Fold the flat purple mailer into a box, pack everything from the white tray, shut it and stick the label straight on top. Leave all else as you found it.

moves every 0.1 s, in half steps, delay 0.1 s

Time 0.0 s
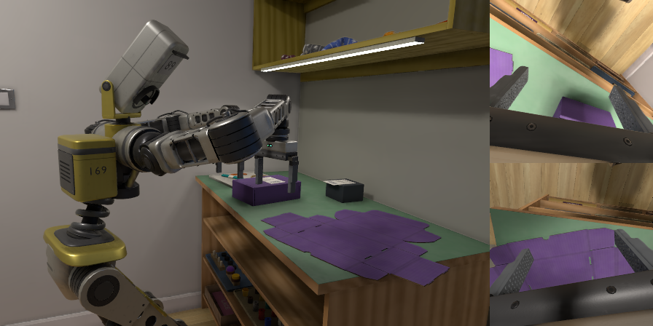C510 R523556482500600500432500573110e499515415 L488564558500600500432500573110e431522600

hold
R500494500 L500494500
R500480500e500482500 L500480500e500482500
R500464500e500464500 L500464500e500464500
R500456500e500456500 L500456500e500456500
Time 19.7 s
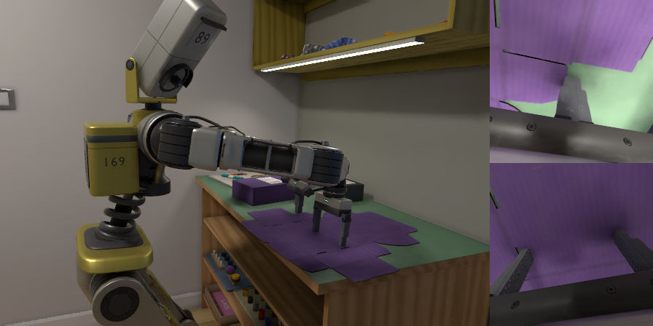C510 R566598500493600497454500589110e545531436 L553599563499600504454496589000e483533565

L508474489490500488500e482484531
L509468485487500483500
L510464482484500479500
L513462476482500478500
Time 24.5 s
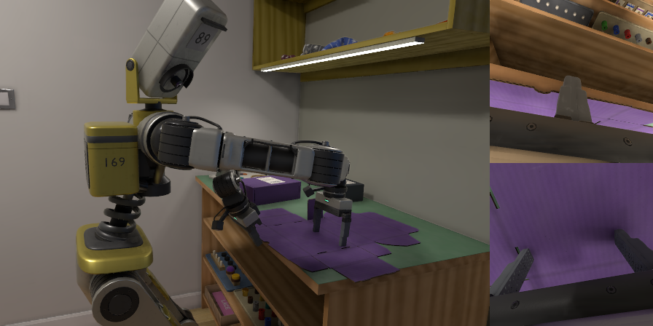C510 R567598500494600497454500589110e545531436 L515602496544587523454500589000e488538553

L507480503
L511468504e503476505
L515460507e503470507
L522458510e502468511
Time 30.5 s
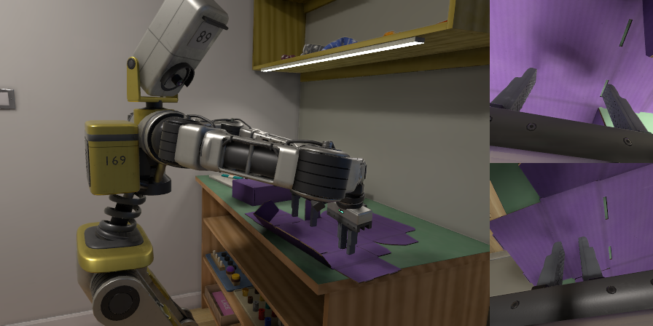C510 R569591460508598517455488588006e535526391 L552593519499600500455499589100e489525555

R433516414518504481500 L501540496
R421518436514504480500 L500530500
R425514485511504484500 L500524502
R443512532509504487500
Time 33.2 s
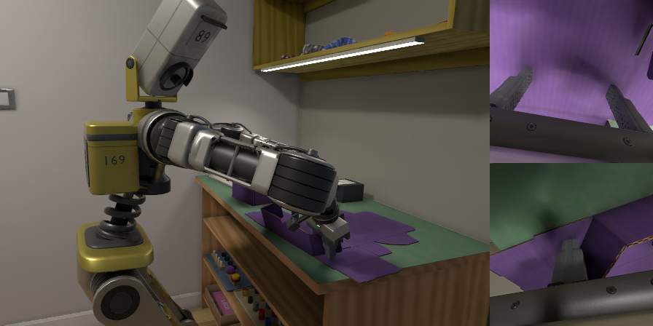C510 R561595465523592531452483586000e527529381 L552598518501600500454500589100e490529552

R488500551488496522500e543502563
R475500546487496524500
R466502540488496520500
R462506529491496513500
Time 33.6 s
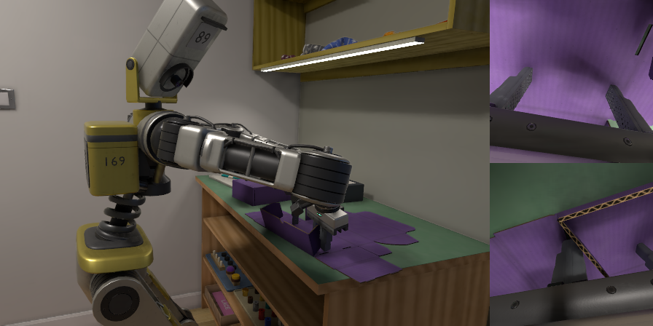C510 R558595476506597523452482586000e536529394 L552598518501600500454500589100e490529552

R460508519497498507500
R460510508
R465508501500500502500
R474506497
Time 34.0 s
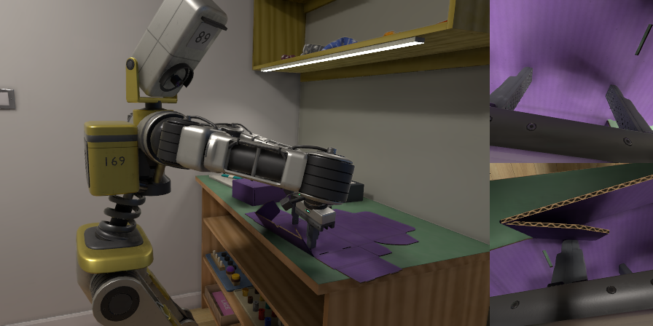C510 R549597480500598519452483586000e539530399 L552598518501600500454500589100e490529552

R481504494
R487506495
R498504498
R516496499
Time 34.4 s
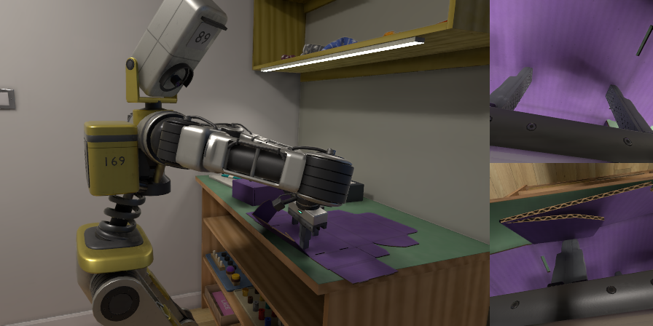C510 R545597480500598520452483586000e538531398 L552598518500600500456500590100e490529552

R539488497500500500500
R562478486503502493500
R576472468507502485500
R576470456503502486500
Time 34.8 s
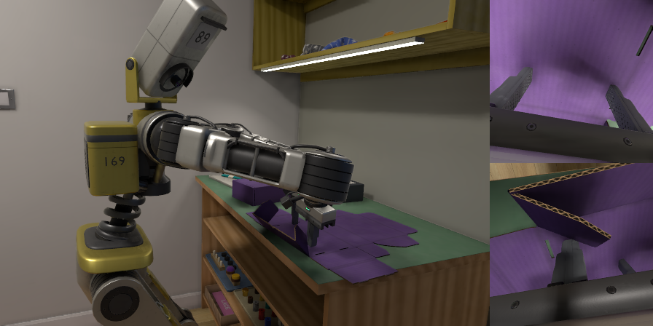C510 R552594478502598521452483586000e538529397 L552598518500600500456500590100e490529552

R578474454493502493500
R594488469484500501500
R608502488476498508500
R610514501478498508500e541496594
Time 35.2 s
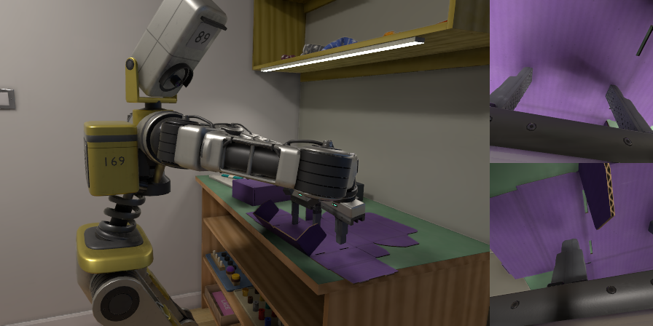C510 R571588469508598517452489587000e537527395 L552598518500600500455500590100e490529552

R607520505480500506500
R599522505483500503500
R586522507485500501500
R560528506489500502500
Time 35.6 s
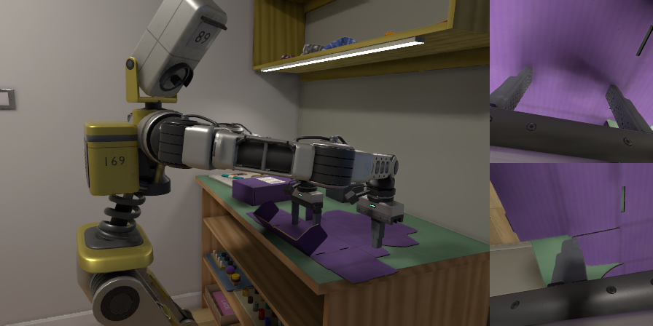C510 R594591470503600502451499587000e544527416 L552598518500600500455500589100e490529552

R530538504494500501500
R512536502
hold
R502506500
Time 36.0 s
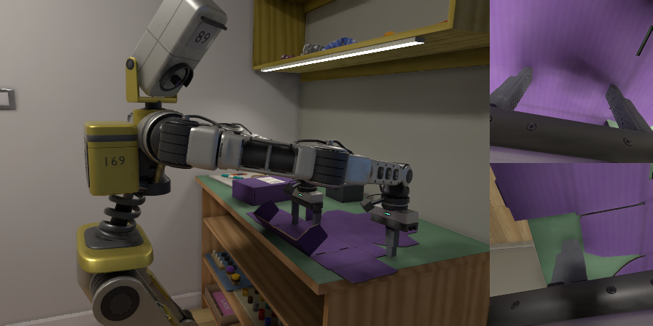C510 R602598470501600497452503587000e545530428 L552598518500600500455500589100e490529552

hold
hold
R493508497500504500500
R483512493500506500500
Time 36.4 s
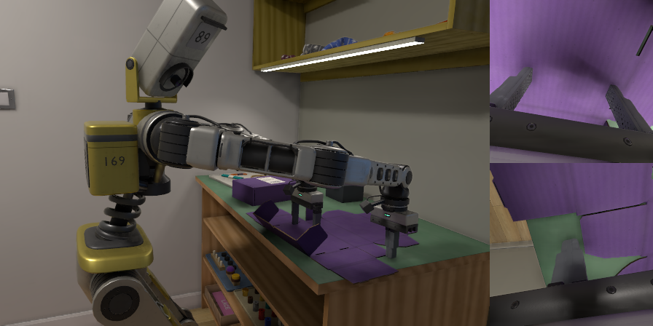C510 R602598470502600497451503587000e545530428 L552598518500600500455500589100e490529552

R485510501500504500500
R491506513
R493506513500500502500
R496504509
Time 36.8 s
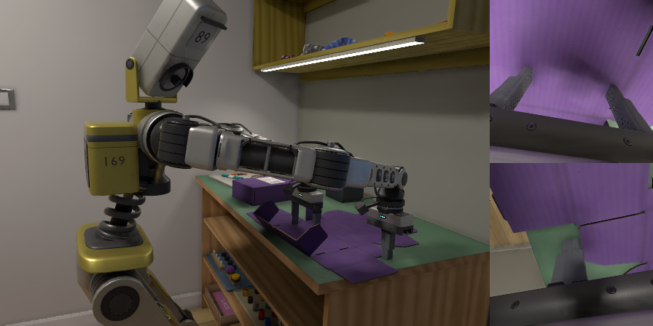C510 R599599470503600497454504589000e545531425 L552598518500600500455500589100e490529552

R499496506506500501500
R499484506510500500500
R498474510516500499500
R497468514520500500500
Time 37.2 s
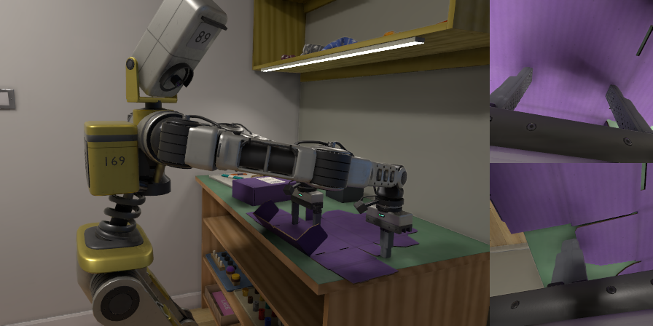C510 R598597471503600500455501589000e545530423 L552598518500600500455500589100e490529552

R495464517524500503500
R491462523528500501500
R488468530532502502500
R483476537532502504500
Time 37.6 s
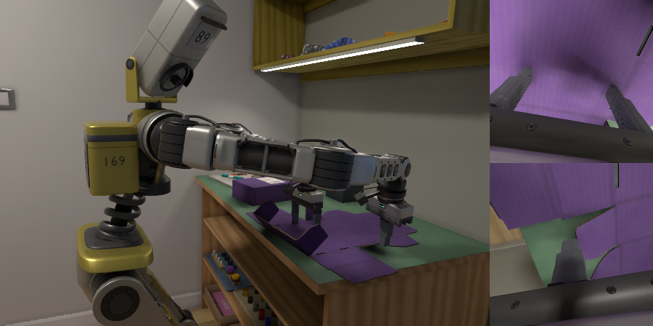C510 R597589473503598517455486588000e544528414 L552598518500600500455500589100e490529552

R476486548525500507500
R478494553519500508500
R478498553517500509500
R476504550513500509500
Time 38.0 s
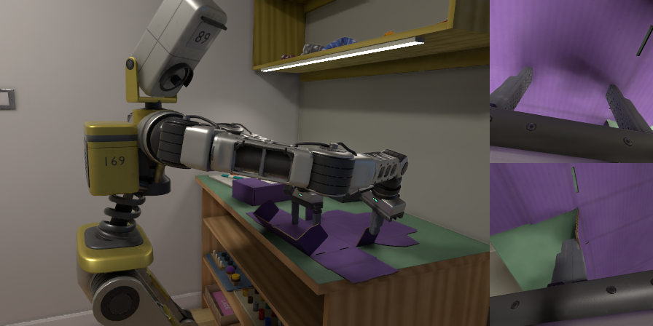C510 R592585483500593536457467584000e543530411 L552598518500600500455500589100e490529552

R478514551511500506500
R478524549509500504500
R482536539502500500500
R486542532493500497500
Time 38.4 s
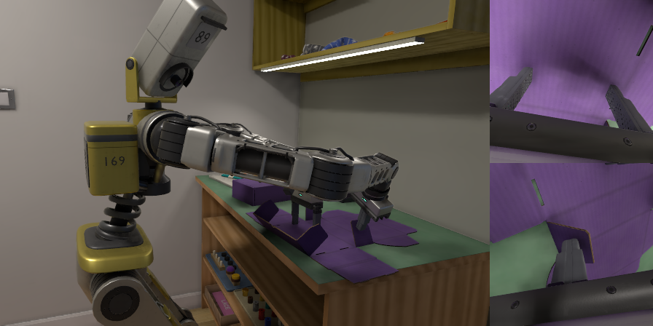C510 R587587493495590544459458581000e543533414 L552598518500600500455500589100e490529552

R491542523489500496500
R495540515489500496500
R498530508493500497500
R501520504494500497500
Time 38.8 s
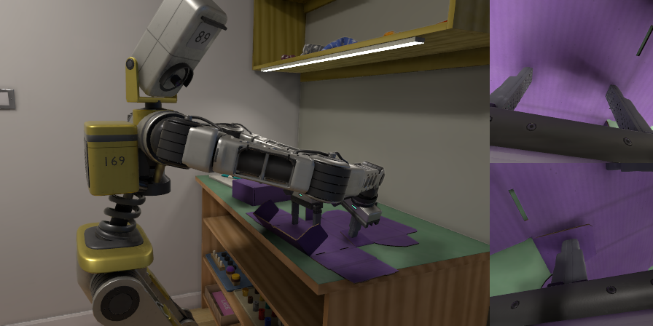C510 R584595499498592538457465583000e544535420 L552598518500600500455500589100e490529552

hold
R502512500
R505494495505500505500
R509470485511500506500
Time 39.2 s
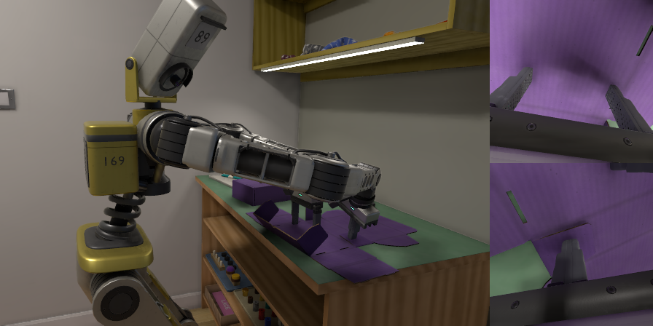C510 R584596499500593536457467584000e544535421 L552598518501600500455500589100e490529552

R519442467513500507500
R529428457
R541436467491500494500e506460499
R552452486472500484500e514450542
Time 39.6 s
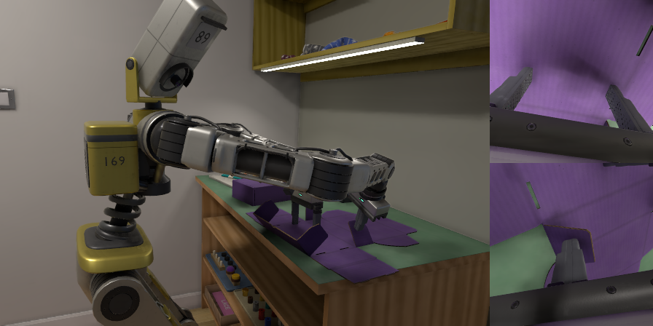C510 R587585493496590542458460582000e543532414 L552598518500600500455500589100e490529552

R563476512461500480500
R566500529458500477500
R548528528465500481500
R528550516478500486500
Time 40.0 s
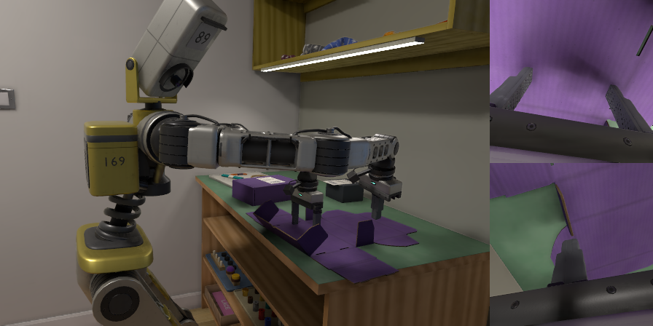C510 R600579494509598518454488588000e546523431 L552598518500600500455500589100e490529552

R513560505489500492500
R502554500
R491532496
R483510493
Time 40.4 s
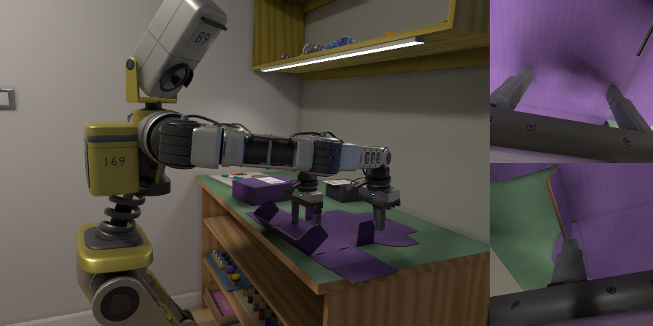C510 R603589495516598508454500589000e545527439 L552598518500600500455500589100e490529552

R483492491502500498500
R483484491503500496500
R482478490503500493500
R476474487503500493500
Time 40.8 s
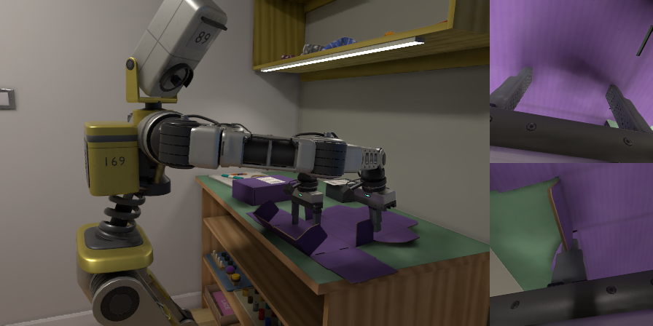C510 R599588494518598510454500589000e545526432 L552598518500600500455500590100e490529552

R469472484506500491500
R463474483506500491500
R459480480506500491500
R456492477504500491500
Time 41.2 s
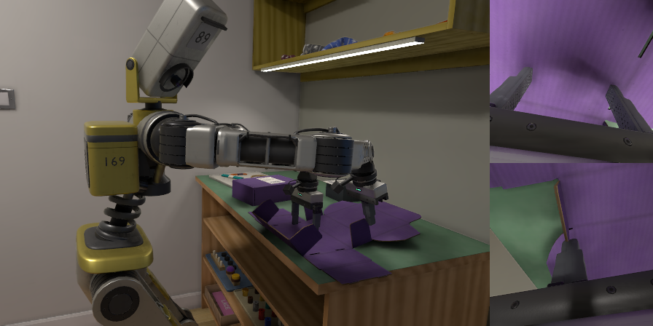C510 R593581490527595514454500589000e545523419 L552598518500600500456500590100e490529552

R454504477504500491500
R454510477504500491500
R457516479505500493500
R461522482505500497500
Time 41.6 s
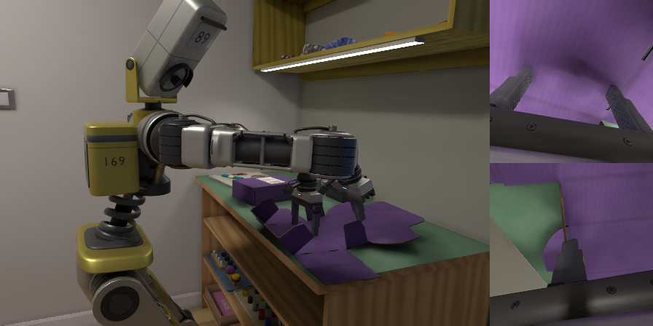C510 R584578486538591519454501589000e542522407 L551598518500600500457500590100e490529552

R468526486502500500500
R474530489
hold
hold
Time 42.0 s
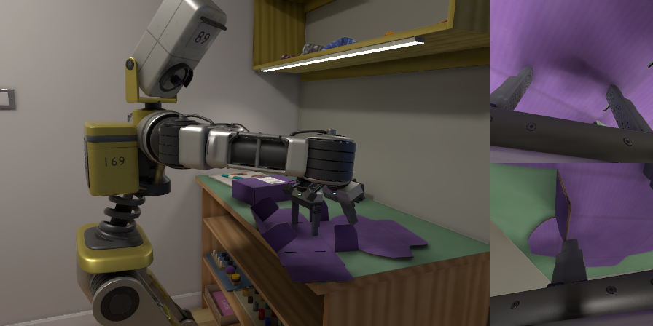C510 R579579483543588522455500589000e540523401 L551598518500600500457500590100e490529552

hold
R491502496496506509500
R485490493493514515500
R468486488491524523500
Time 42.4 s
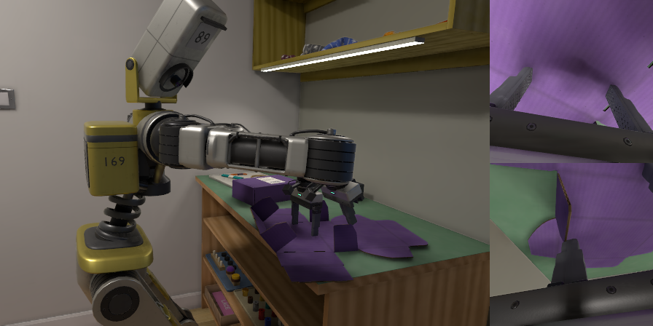C510 R578579482541589520456500590000e540522402 L551598518500600500457500590100e490529552

R450488482492532531500
R435498479491534535500
R429512476491532535500
R449542480492524529500e503506505
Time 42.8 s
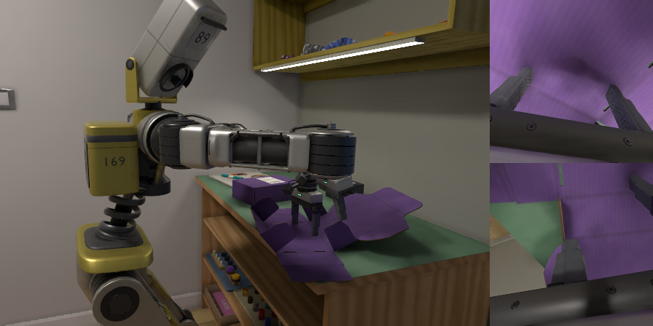C510 R568575479527596508477499597000e541520404 L551598518500600500457500590100e490529552

R476574487494514521500
R493602493495506515500
R509614496
R527556507500492502500
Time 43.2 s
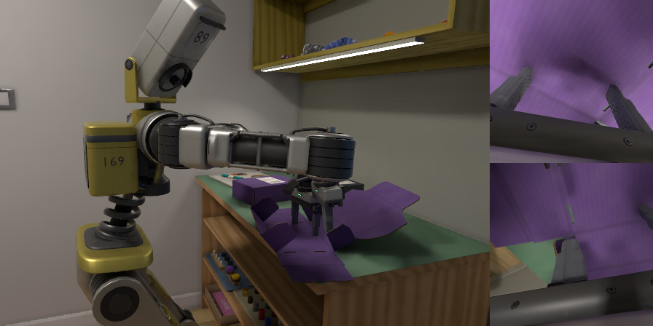C510 R561587476512599501488500599000e541524405 L552598518500600500456500590100e490529552

R542522512500484502500
R553508519500480502500
R559502524502474500500
R558500526502472498500
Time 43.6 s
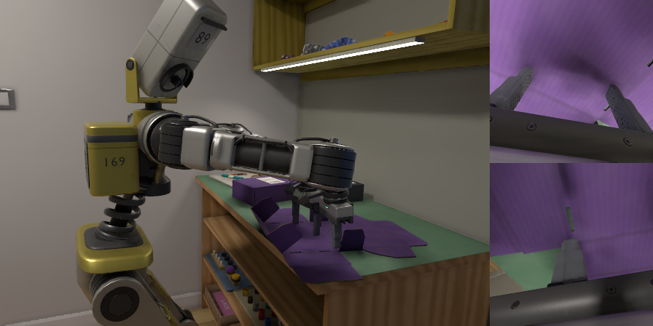C510 R568595478509600502478500598000e543527410 L552598518501600500454500589100e490529552

R554500527500472498500
R546500527500476498500
R534496523500480498500 L492522498
R515482509 L491504492
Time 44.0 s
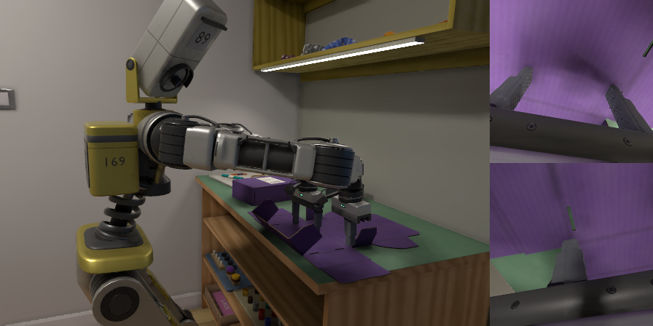C510 R579595484509600504459500591000e544528417 L552598519501600501453500588100e490529552

R496462497 L493488484
R491432494503500496500 L506482471502502502500e510484471
R502412498503500494500 L515488456506500503510
R535428517503500496500 L512510468
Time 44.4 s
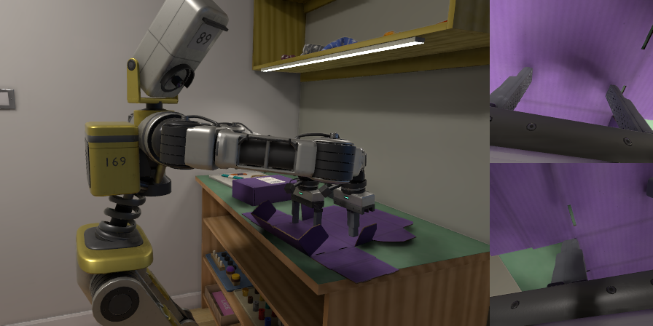C510 R580586484510599506455500589000e544524416 L552596515499600501454499589100e491528549

R567456533505500497500 L504530491
R583482545505500497500 L502534502
R587498545505500497500 L498534502
R574510537504500499500 L497534504
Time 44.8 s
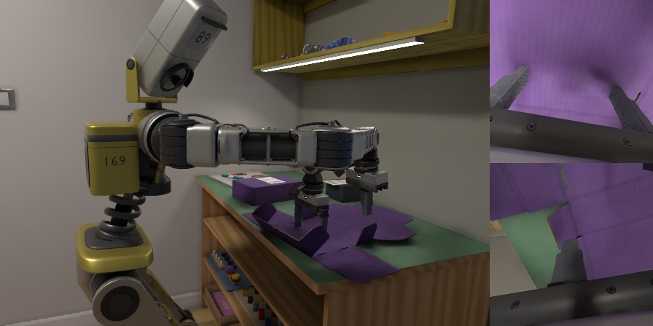C510 R592574490513599509455498589000e546520425 L554598511500600501454499589109e492529543

R554510527 L497534504
R530508514
hold
hold
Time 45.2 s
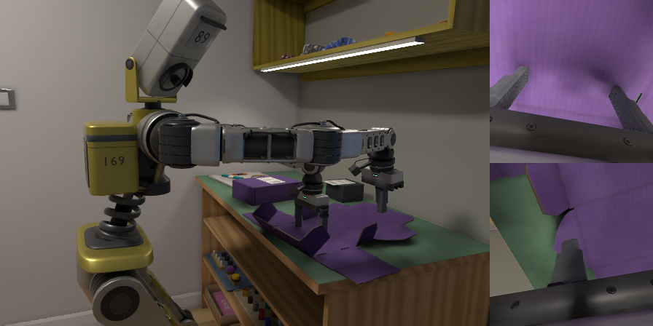C510 R603575496513599511455497589000e545521440 L554598510500600500454500589109e492530543

hold
hold
R506504501
R506506501
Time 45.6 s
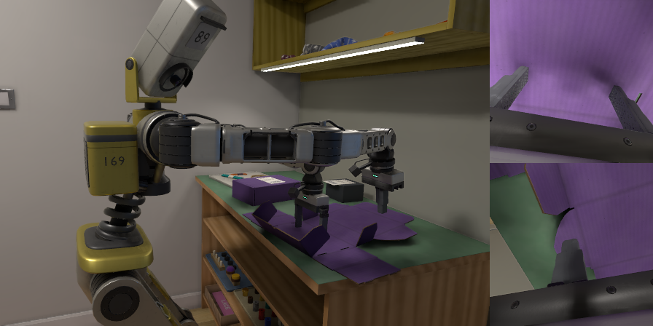C510 R604575496514598511455497589000e545521440 L554598510500600500454500589109e492530543

hold
hold
hold
R503504482504498503500
R504506460509496506500
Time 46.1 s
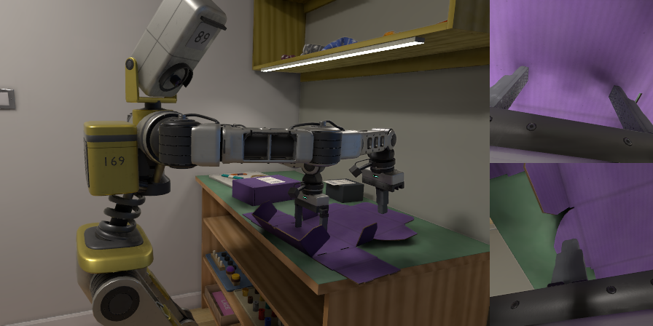C510 R604575496514598511455497589000e545521440 L554598510500600500454500589109e492530543

R504510436514494511500
R498516424518492514500
R484530438518494514500
R468544463516498511500
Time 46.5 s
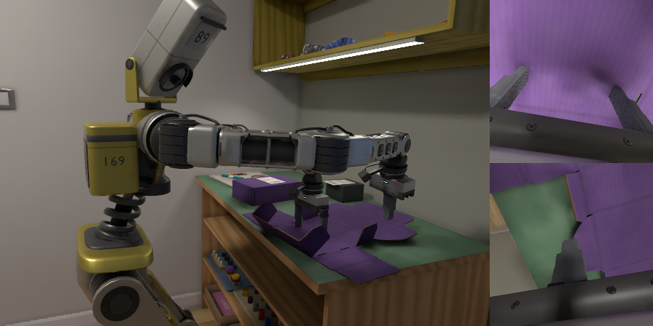C510 R603577483507598521451485586000e545524425 L554598510500600500454500589109e492530543

R465546481515500509500
R471538490511500508500
R480520510509500508500
R484506531509500508500
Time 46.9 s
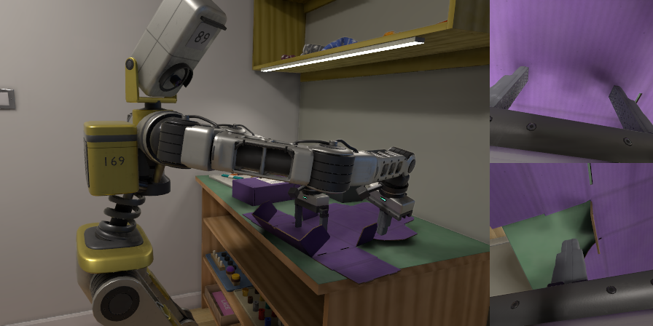C510 R596585478500595531452473583000e543529412 L554598510500600500454500589109e492530543

R486500540506500509500
R486500540504500509500
R486504542506500509500
R485508544508500512500
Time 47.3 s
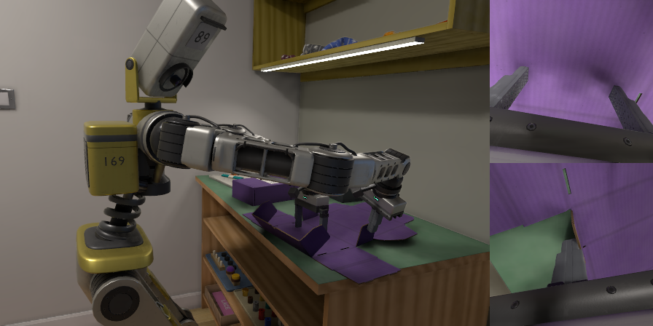C510 R592585485495593536454465582000e544530415 L554598510500600500454500589109e492530543

R485518546508500512500
R485526544506500509500e503510529
R486534538497500504500e503504529
R488540530491500496500
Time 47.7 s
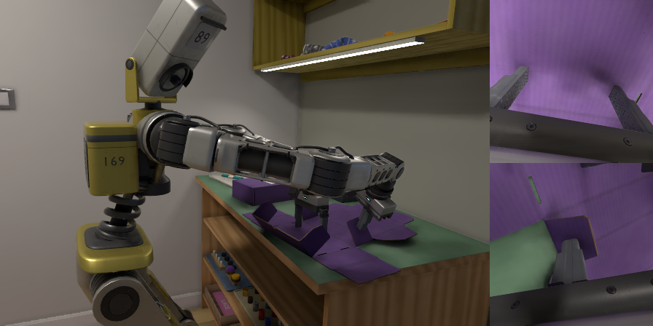C510 R588588495488590542457457579000e544533421 L554598510500600500454500589109e492530543

R491542523489500494500
R495540513491500496500
R497532507493498497500
R499524504494498497500
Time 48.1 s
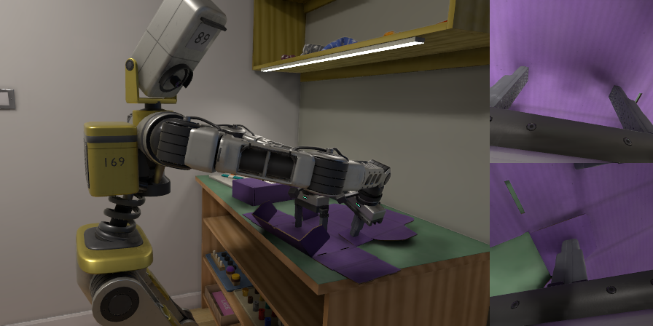C510 R585595500491593535455465582000e544534427 L554598510500600500454500589109e492530543

R497518504
R500514502500500502500
R503494494505500507500
R509468485511500508500
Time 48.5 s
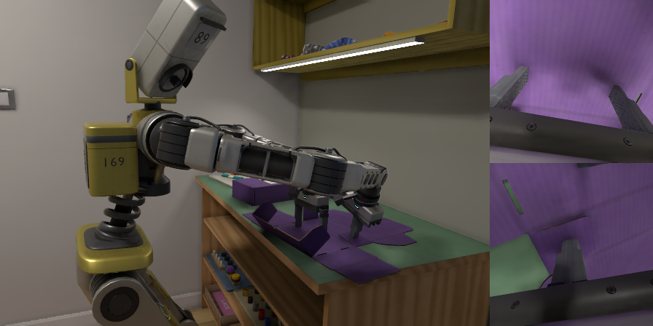C510 R585596500493594533454468583000e544534428 L554598510500600500454500589109e492530543

R519440467513502507500
R529426457508502502500
R539430467492500488500
R547444487476498477500
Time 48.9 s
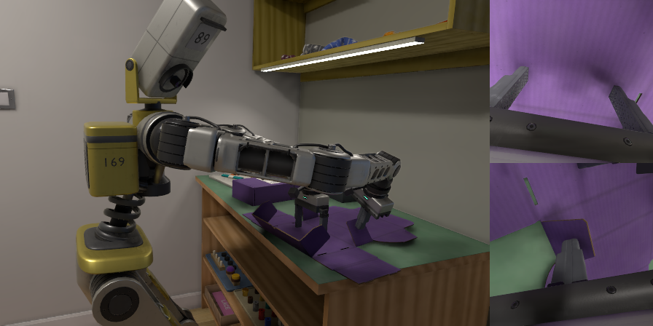C510 R588585494490591540456460581000e545531421 L554598510500600500454500589109e492530543

R553468510467498471500
R556488525465500469500
R544496525470500474500
R529500518481500482500
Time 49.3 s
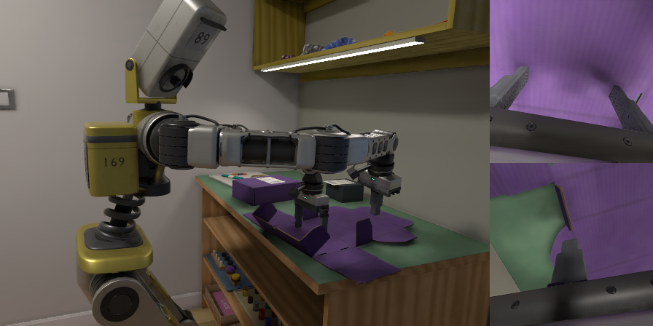C510 R599576495509598519450488586000e546522431 L554598510500600500454500589109e492530543

R517502507491500492500
hold
hold
hold
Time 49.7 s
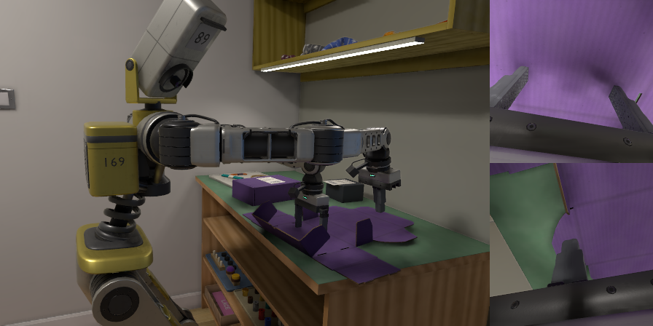C510 R602575497517598510450500586000e545520438 L554598510500600500454500589109e492530543

hold
R504520501
R504536501
R502552500
R500560500498500502500
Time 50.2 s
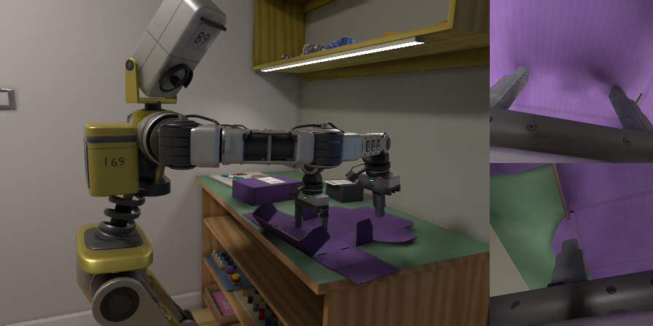C510 R602580497517598510450500586000e545522438 L554598510500600500454500589109e492530543

R500554500
R502540500
R495524495
R486508489
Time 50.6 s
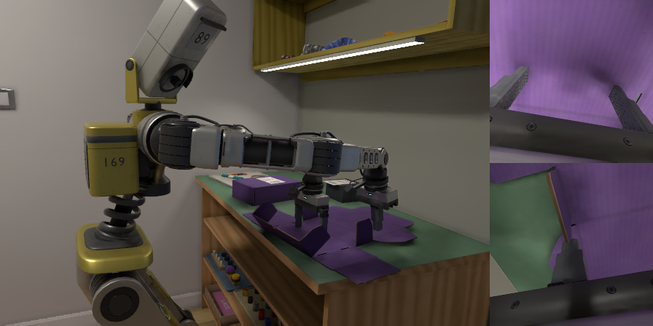C510 R602589497517598509450500586000e545527439 L554598510500600500454500589109e492530543

R486494489502502498500
R489486492503500496500
R483482491503500494500
R478478486505500493500
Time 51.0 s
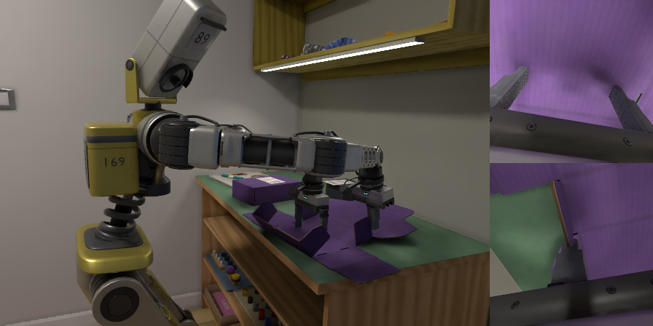C510 R598587495520597511450500586000e545526432 L554598510500600500454500589109e492530543

R473480482505500493500
R467484479505500493500
R464490477506500491500
R462496474504500491500 L495534503506500503500
